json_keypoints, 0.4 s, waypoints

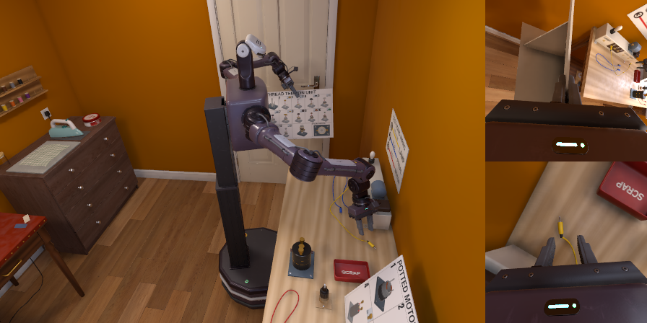R 475 -455 75, 12 -33 -94, -93 -36 0, 38. L 366 478 302, 46 -49 -74, -12 -86 50, 3. Base. Camera 29 -1349 1095, -3 83 -56, 99 -4 -11
{"right": {"points": [460.3, -416.0, 187.5, 502.4, -445.0, 75.0, 447.8, -466.0, 75.2]}, "left": {"points": [309.7, 536.8, 390.4, 364.2, 468.1, 307.7, 366.8, 487.8, 296.2]}, "base": [0.0, 0.0, 0.000]}

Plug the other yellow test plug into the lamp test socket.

{"right": {"points": [468.9, -435.0, 127.3, 510.9, -463.9, 14.8, 456.4, -484.9, 15.0]}, "left": {"points": [310.2, 536.9, 390.8, 364.8, 469.0, 307.7, 367.2, 486.3, 297.6]}}
